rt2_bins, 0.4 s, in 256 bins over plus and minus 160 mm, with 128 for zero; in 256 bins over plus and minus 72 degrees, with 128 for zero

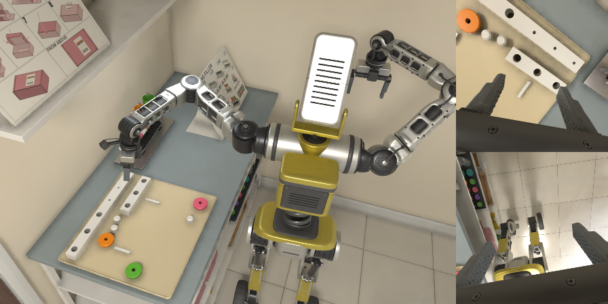R 366 -171 415, 0 0 -100, 0 -100 0, 110. L -44 638 204, -5 18 -98, 96 29 0, 74. Base. Camera -911 76 1250, 70 15 -70, 23 -97 2

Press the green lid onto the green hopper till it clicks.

0 128 128 128 128 128 128 0 62 102 103 123 126 127 83 128 128 128
